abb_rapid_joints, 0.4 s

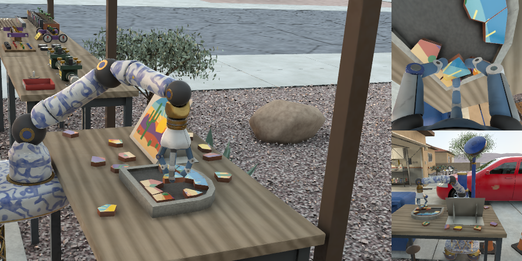R joints 15 49 -65 69 43 86 -14, 426 -404 85, -1 0 -100, 51 -86 0, 39, tips 0 -29 146, 22 13 146, -25 13 146. Torso joints 416. Base. Camera -161 -1830 709, 40 87 -30, 92 -40 6
MoveAbsJ [14.9,49.4,-64.9,69.3,43.3,86.0,-13.5], vmax, fine, tool0;
g_MoveTo 39.3;
Set_thumb [0.0,-28.6,145.9];
Set_index [22.4,12.8,145.7];
Set_middle [-25.2,13.5,146.0];
Set_torso [416.0];
Set_base [0.0,0.0,0.0];

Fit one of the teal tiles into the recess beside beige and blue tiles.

MoveAbsJ [18.2,54.4,-65.1,59.1,47.3,90.3,8.2], vmax, fine, tool0;
g_MoveTo 24.5;
Set_thumb [0.0,-12.5,139.5];
Set_index [4.2,1.1,136.7];
Set_middle [-5.0,-0.1,136.0];
Set_base [0.0,0.1,0.0];
